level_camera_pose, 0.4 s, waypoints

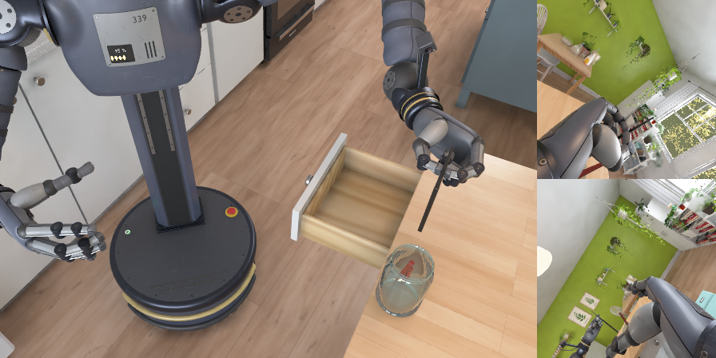R -240 488 392, 94 -16 29, 29 -3 -96, 96, tips 15 -12 123, 21 106 124, 4 106 125, -13 107 122, -28 104 102. L 235 478 420, -45 3 -89, -89 1 45, 0, tips 18 -37 106, 19 -52 108, 6 -45 62, -11 -43 56, -22 -42 51. Camera 905, 0 75 66, 100 0 0
R440622348594484529529497404096t500500500i500500500m500500500r500500500l500500500 L559620355455503411411501545000t500500500i500500500m500500500r500500500l500500500

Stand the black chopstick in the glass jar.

L561618348466499406406501534000t501494498i501506495
